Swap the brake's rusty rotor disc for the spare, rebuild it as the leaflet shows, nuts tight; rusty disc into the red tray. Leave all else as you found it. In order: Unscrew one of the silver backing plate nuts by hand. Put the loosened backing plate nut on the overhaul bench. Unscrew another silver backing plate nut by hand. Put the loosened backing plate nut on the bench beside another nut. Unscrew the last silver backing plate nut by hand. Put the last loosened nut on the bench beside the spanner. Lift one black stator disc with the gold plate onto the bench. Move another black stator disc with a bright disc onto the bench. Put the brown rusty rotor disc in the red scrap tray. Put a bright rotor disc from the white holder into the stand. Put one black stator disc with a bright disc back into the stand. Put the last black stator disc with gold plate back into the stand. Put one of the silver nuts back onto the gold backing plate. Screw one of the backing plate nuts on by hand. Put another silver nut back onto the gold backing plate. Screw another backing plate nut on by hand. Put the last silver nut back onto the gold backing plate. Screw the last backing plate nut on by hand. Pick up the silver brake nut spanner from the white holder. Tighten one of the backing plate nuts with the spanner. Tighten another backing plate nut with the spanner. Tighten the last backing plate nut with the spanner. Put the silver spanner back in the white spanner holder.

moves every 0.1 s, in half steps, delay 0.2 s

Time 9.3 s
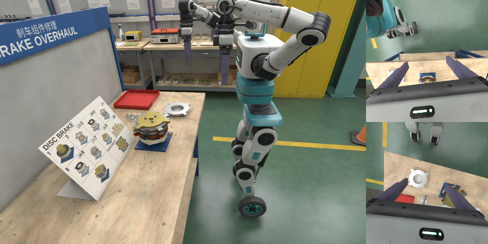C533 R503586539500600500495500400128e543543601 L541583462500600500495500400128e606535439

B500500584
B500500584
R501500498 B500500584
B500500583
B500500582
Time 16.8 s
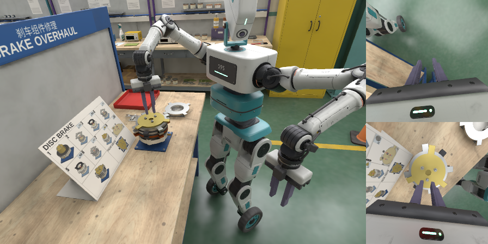C533 R453631475500600500595500533024e474541544 L575661369501600500550500414036e637565399

hold
hold
L498500499
hold
R500502500
R502512501
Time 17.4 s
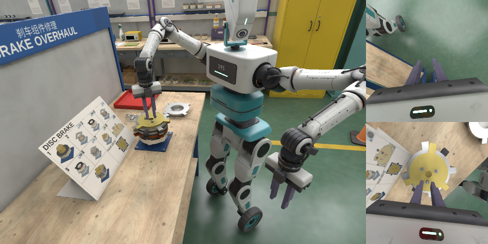C533 R453635475500600500595500532024e473542543 L575663368501600500550499414036e636566399

R502524501500498500500
R503528499e485522503
R501524498e484524504
R500514500
hold
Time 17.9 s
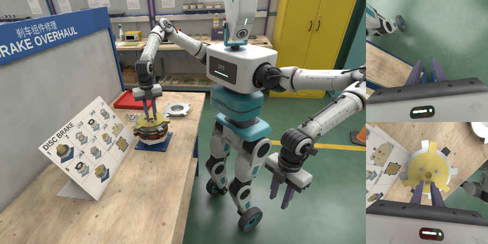C533 R453639475500600500594500533024e471545543 L575663368501600500550500414036e636566399

hold
R500500500500500500476
hold
hold
hold
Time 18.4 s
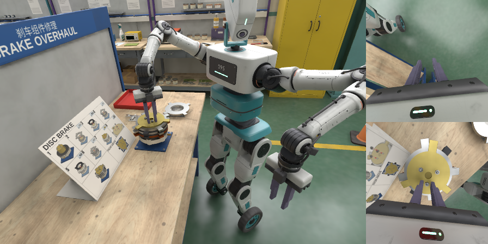C533 R453641475500600500594500533024e470546543 L575663368501600500550499414036e636566399

hold
hold
R500500500500450500500e484518512
R500500500500400500500e470538520
R500498500499382497500
R500498500499380497500
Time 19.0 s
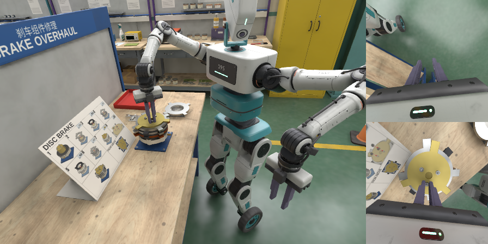C533 R453641475500600500583500556013e467550545 L575663368501600500550500414036e636566399

R500498500500380500500
R498498499499380502500
R498498499498380499500
R498498499498382499500e492516507
R498498499498382499500
